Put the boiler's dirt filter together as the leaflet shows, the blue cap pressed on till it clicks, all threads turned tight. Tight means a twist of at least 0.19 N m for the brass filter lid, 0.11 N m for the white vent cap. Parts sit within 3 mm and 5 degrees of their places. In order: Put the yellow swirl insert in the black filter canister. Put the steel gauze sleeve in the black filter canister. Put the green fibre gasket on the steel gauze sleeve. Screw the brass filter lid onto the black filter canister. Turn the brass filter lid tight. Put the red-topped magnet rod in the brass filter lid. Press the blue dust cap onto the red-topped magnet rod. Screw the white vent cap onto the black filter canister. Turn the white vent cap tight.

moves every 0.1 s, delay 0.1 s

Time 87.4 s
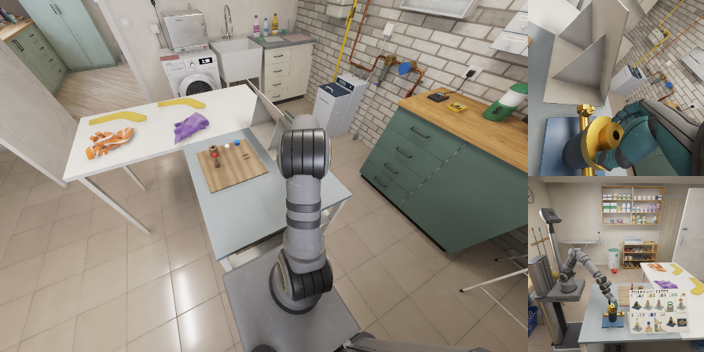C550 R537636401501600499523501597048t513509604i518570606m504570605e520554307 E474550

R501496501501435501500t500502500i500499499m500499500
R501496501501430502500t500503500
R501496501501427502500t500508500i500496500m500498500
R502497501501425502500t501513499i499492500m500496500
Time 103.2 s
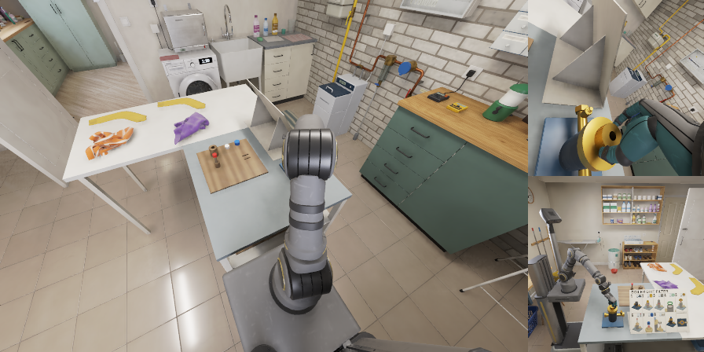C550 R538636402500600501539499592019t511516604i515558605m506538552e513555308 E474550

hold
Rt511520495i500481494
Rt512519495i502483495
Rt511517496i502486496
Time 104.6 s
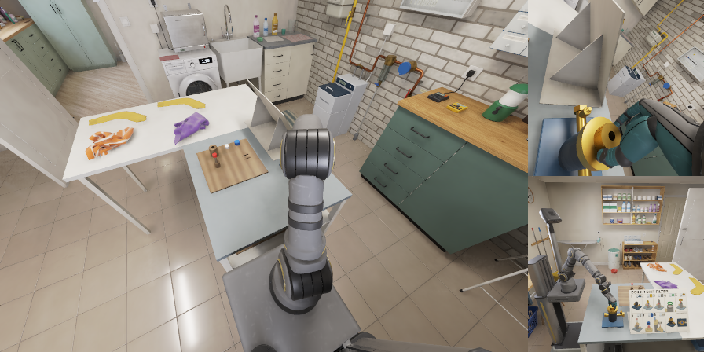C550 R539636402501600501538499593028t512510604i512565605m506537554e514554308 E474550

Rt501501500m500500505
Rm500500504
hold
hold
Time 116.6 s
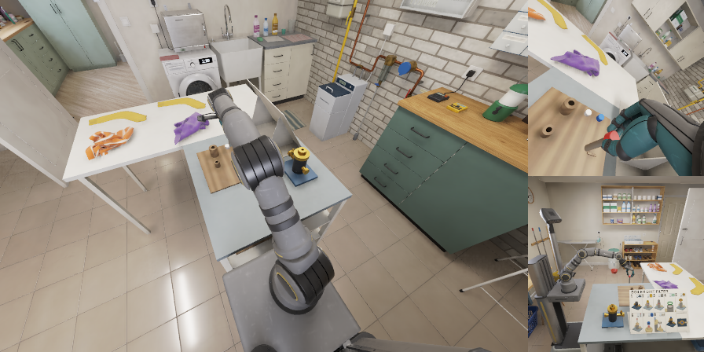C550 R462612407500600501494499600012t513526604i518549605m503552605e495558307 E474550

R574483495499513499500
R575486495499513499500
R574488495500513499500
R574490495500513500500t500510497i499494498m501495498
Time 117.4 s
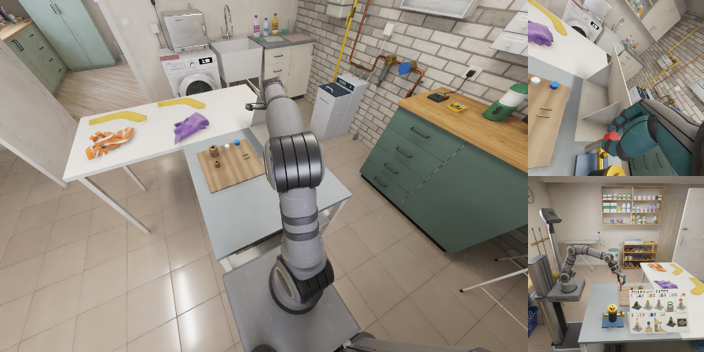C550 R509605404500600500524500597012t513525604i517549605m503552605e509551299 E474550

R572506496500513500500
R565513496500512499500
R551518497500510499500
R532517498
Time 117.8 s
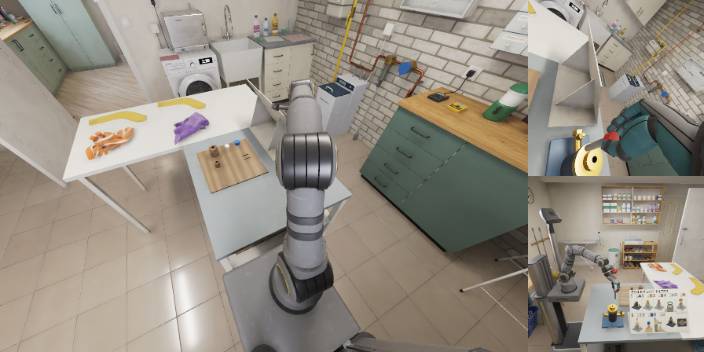C550 R532607402500600501537499593012t513525604i518549605m503552605e512551300 E474550

R515514499500503500500
R504509500
hold
hold
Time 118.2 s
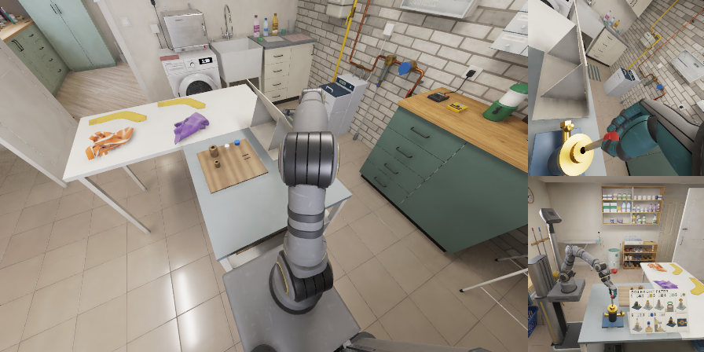C550 R538612402500600501541499591012t513525604i518549605m503552605e513551301 E474550

R500501501
hold
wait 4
R499501500499500499500
R498503500498501499500
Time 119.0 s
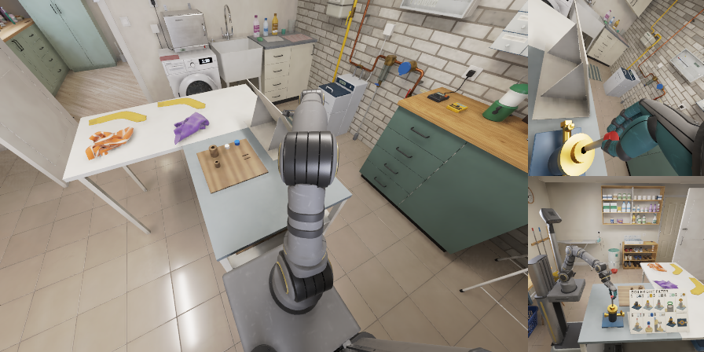C550 R538612402500600501541499591012t513525604i518549605m503552605e513551301 E474550

R498505500
R498505500498500499500
R499506500
R500506500
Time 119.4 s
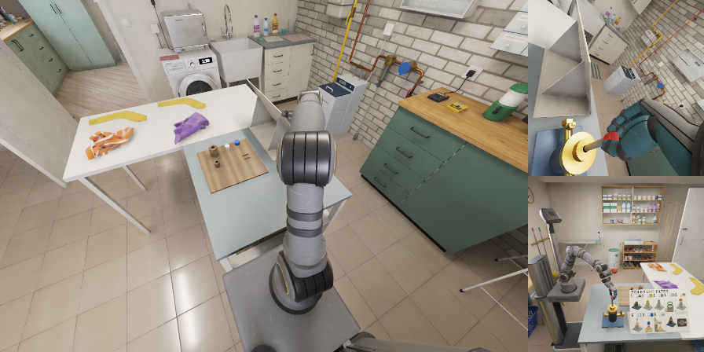C550 R537614402501600499541501591012t513525604i518549605m503552605e512552302 E474550

R500505500t501509498i499497499
R500503500
hold
hold
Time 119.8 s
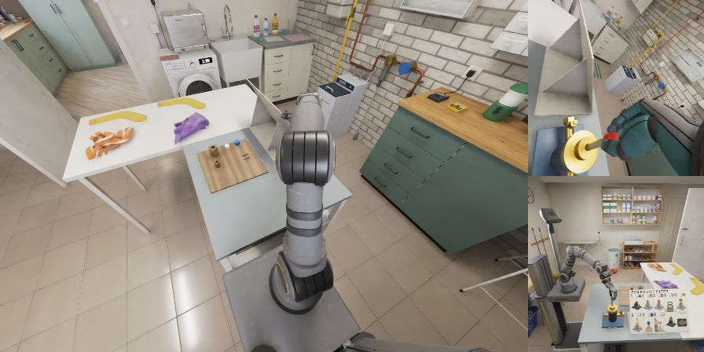C550 R537615402502600498541501591012t513525604i517549605m503552605e512552303 E474550

hold
R500508501
R500517501
R500525500
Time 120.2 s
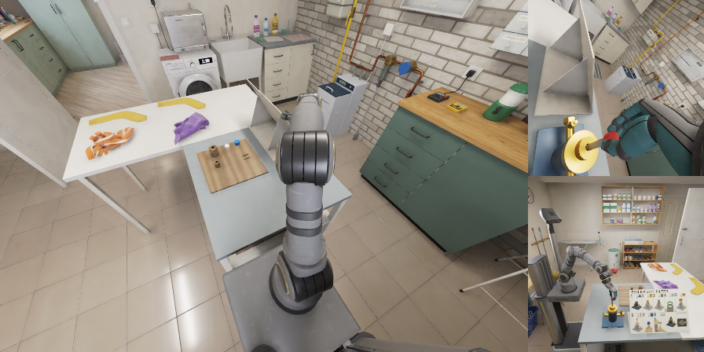C550 R537617402502600498541501591012t513525604i517549605m503552605e512552303 E474550

R500528500
R500529500
R500528500
R500524500
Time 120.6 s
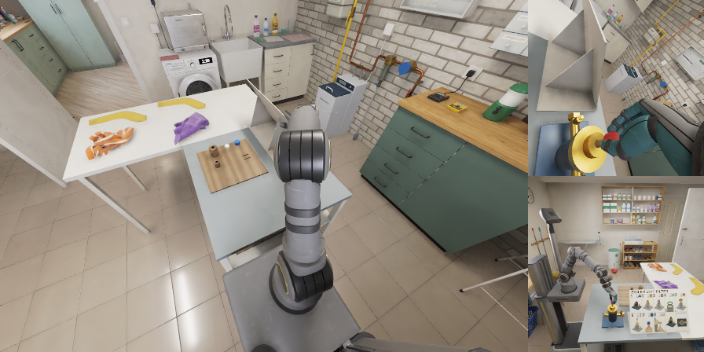C550 R537627402502600498541501591012t513525604i517549605m503552605e511554306 E474550

R500518500
hold
hold
hold
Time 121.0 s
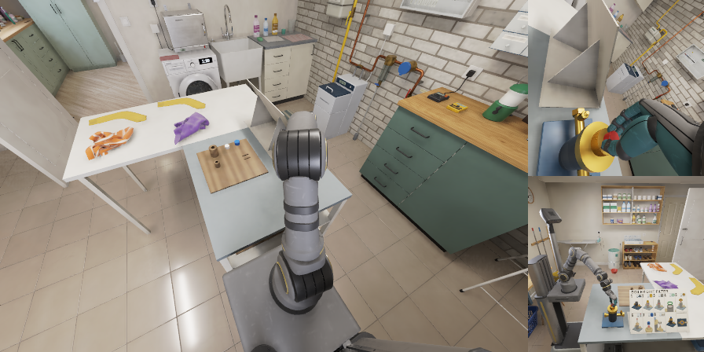C550 R537631402502600498541501591012t513525604i517549605m503552605e511554307 E474550

hold
Rt500506498i500497499m500497499
Rt500502500i500499500m500499500
Rt500499500i500501500m500501500
R500498501t500499500m500501500
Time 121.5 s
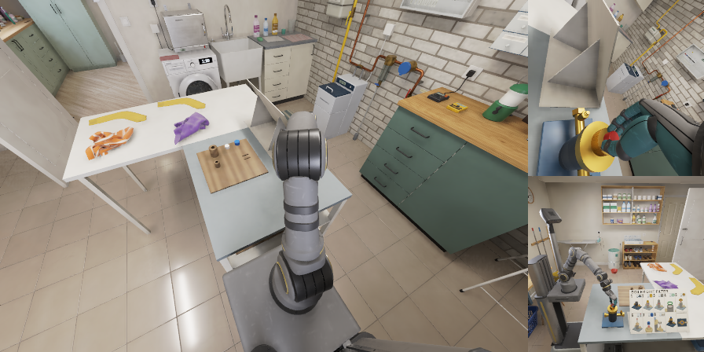C550 R537631402502600498541501591014t513524605i518550605m503552605e511554307 E474550

R500492501t500498500i500502500m500502500
R500485500t500498500i500503500m500502500
R501478500t500495500i500508500m500506500
R498475500t500499500i500504500m500502500
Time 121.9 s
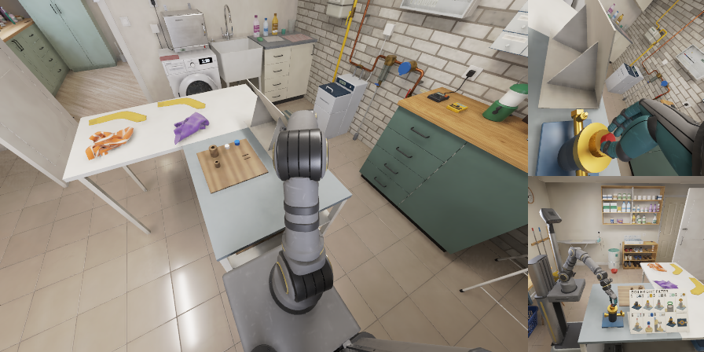C550 R537628402502600498541501591020t513522605i518553605m503555605e511554306 E474550

R483476498500495500500t500495500i500508500m500506500
R465479496500490500500t500499500i500503500m500502500
R446486493500484500500t500496500i500505500m500504500
R435494491500482500500t500499500i500502500
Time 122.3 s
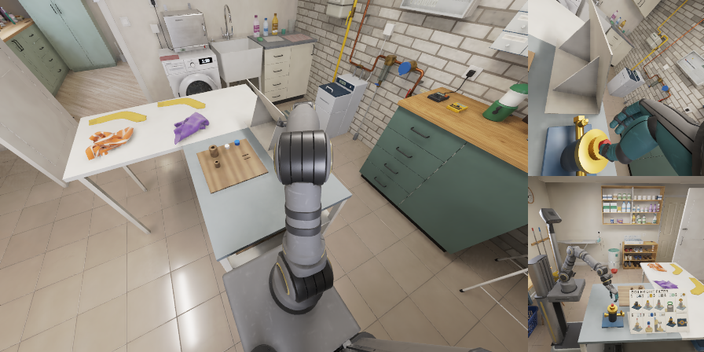C550 R529620401502600499533501594028t513519605i518560605m503560605e511551301 E474550

R429502490500480500500t500498500i500503500m500503500
R427508490500480501500t500498500
R429516491500479501500
R433523491500480501500
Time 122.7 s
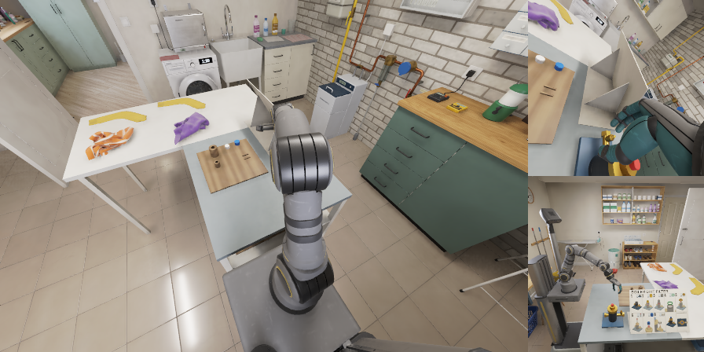C550 R506622398502600499511501599033t513516605i518562605m503563605e508550298 E474550

R447528493500482500500
R464530495500486500500
R481522498
R493513499500496501500
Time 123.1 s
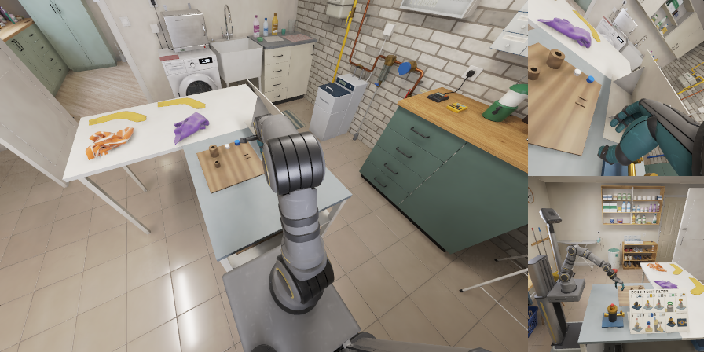C550 R491631396502600500494501600034t513516605i518563605m503563605e506551300 E474550

hold
hold
hold
hold
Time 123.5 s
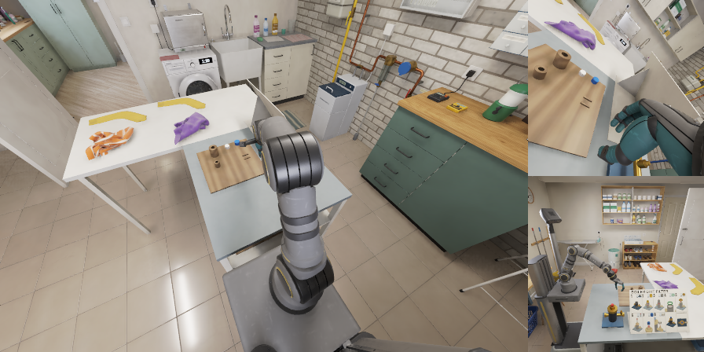C550 R491632396501600500493500600034t513516605i518563605m503563605e506551300 E474550

B500504500
B499512500
B499522500
B498531500
B498540500
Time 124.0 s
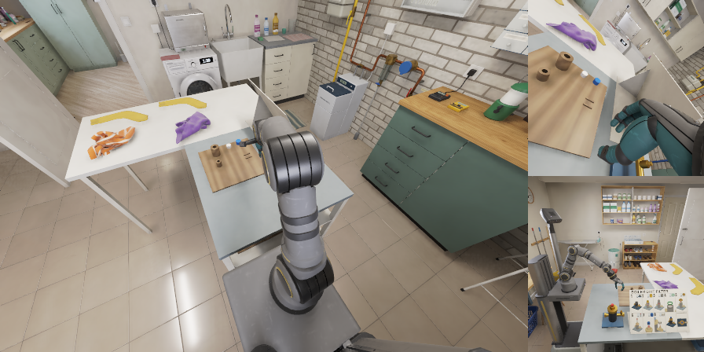C550 R491632396501600500493500600034t513516605i518563605m503563605e504551299 E474550

B497548500
B497556500
B497562500
B496567500
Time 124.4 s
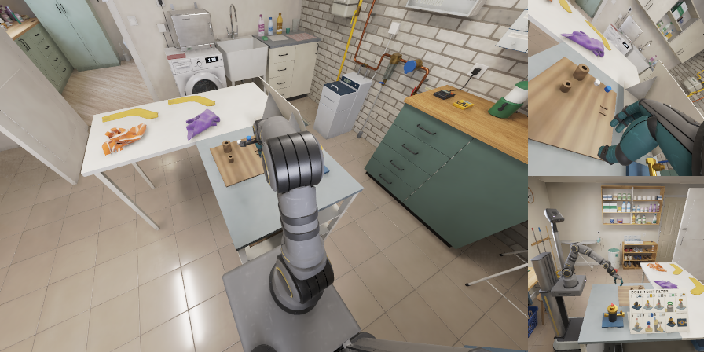C550 R491632396501600500493500600034t513516605i518563605m503563605e503551298 E474550

B496571500
B496575500
B496577500
B496577500
